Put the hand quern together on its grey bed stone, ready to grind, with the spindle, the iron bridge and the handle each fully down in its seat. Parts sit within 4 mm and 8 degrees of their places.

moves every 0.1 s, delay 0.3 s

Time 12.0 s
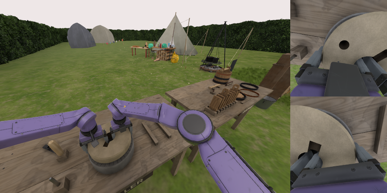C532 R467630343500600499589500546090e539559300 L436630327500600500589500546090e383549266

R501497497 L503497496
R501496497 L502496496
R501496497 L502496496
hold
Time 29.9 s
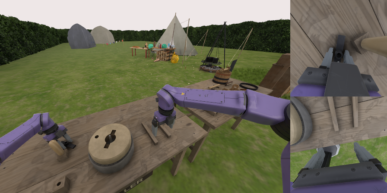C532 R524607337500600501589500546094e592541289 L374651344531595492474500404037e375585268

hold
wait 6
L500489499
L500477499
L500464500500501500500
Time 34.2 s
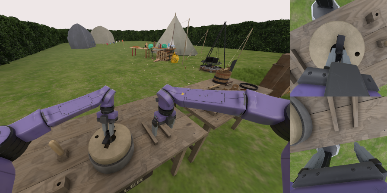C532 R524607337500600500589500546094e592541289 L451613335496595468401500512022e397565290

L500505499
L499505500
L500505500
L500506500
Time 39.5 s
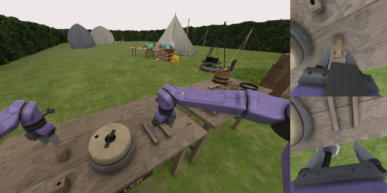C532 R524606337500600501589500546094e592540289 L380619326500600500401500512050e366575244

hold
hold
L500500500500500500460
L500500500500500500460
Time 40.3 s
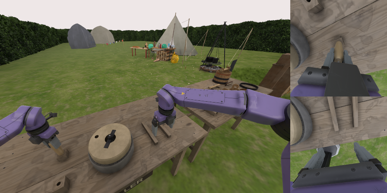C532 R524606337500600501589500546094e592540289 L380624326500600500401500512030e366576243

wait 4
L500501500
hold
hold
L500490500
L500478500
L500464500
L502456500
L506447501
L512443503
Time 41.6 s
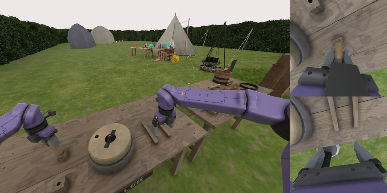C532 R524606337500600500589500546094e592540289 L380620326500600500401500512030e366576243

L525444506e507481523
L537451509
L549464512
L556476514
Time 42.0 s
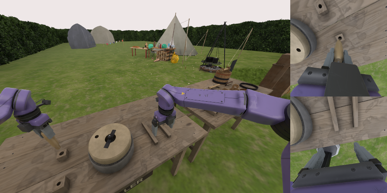C532 R524606337500600501589500546094e592540289 L383601327500600501401500512030e367571247

L561487515
L563495516
L563499516
L561501515
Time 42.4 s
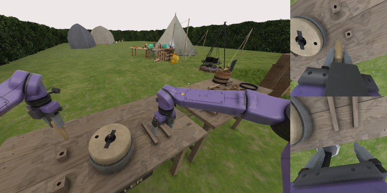C532 R524607337500600501589500546094e592541289 L400589331500600500401500512030e371565256

L552503512e519499531
L540506510
L524510506
L512513503
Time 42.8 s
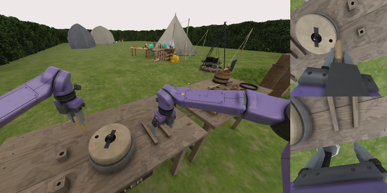C532 R524607337500600501589500546094e592541289 L422588336499600500401499512030e378561268

L504510501
hold
hold
hold
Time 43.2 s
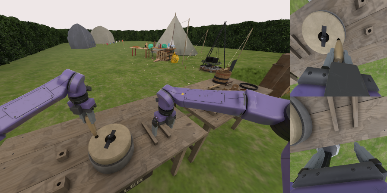C532 R524607337500600501589500546094e592541289 L431592338500600500401500512030e382562275

L500504500
L500508500
L500511500499500499500
L500511500
L500512500
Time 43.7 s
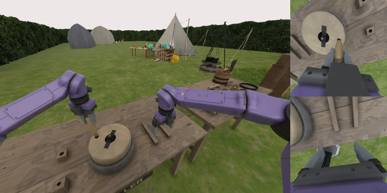C532 R524607337500600501589500546094e592541289 L431593338500600500401500512030e382563275

L500515500
L500518500
L500518499
L500514499
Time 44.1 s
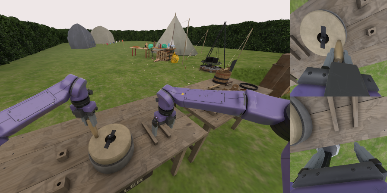C532 R524607337500600501589500546094e592541289 L431597338501600499401501512030e381565275

L500509500
L500506500
L500504500
hold
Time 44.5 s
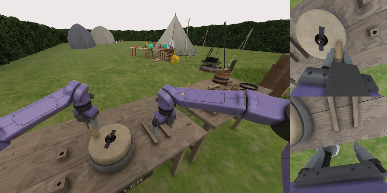C532 R524607337500600501589500546094e592541289 L431603338501600500401501512030e380568274

hold
hold
L500502500500500500526
hold
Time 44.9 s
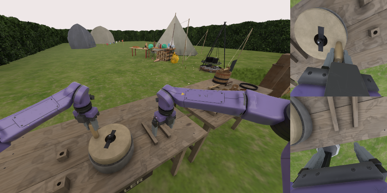C532 R524607337500600501589500546094e592541289 L431605339501600500401501512030e380568275

L500501500
L500497500
L500488500
L500479500500501501500
L500466500
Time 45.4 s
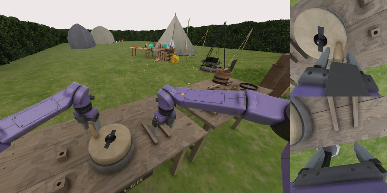C532 R524607337500600500589500546094e592541289 L431605338501600500401501512056e380568274

L496458500
L483459499
L467468499
L452480498
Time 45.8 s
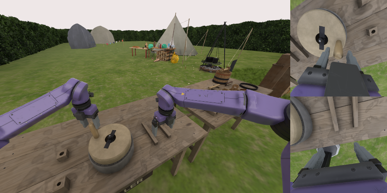C532 R524607337500600501589500546094e592541289 L431599339500600500401500513056e381565275

L444488498499500500538
L443492498
L448494498
L459495498
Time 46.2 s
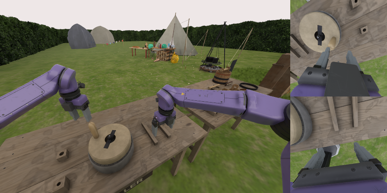C532 R524607337500600501589500546094e592541289 L421586338500600500401500513056e380559271

L471497499
L484498499
L493499500
hold
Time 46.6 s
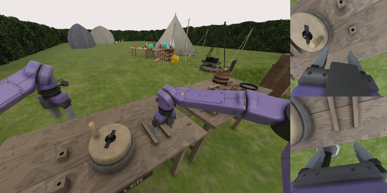C532 R524607337500600501589500546094e592541289 L403584338501600499401501513079e376558264

hold
hold
hold
hold
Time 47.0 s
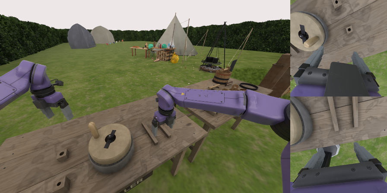C532 R524607337500600501589500546094e592541289 L398583338500600499401500513094e376558263

hold
hold
hold
hold
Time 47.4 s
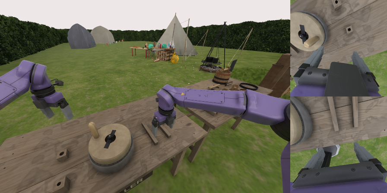C532 R524607337500600501589500546094e592541289 L398583338500600499401500513094e376558263

hold
hold
hold
hold
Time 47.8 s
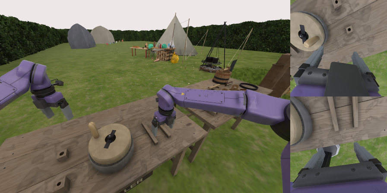C532 R524607337500600501589500546094e592541289 L398583338500600499401500513094e376558263

done
